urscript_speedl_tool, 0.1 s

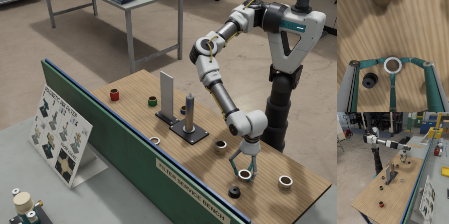R 318 1125 1039, 0 100 0, 98 0 -20, 49, tips 0 -31 199, 27 15 199, -26 15 199. Base. Camera 1968, -1 60 80, 100 1 0

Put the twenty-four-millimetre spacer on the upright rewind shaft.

speedl(in_tool([0.003, -0.003, -0.016, 0.00, 0.00, 0.00]), a=5)
rq_move(210)
set_thumb([0.000, 0.120, -0.048])
set_index([-0.142, -0.084, -0.077])
set_middle([0.146, -0.084, -0.077])
set_base([0.000, 0.000, 0.00])
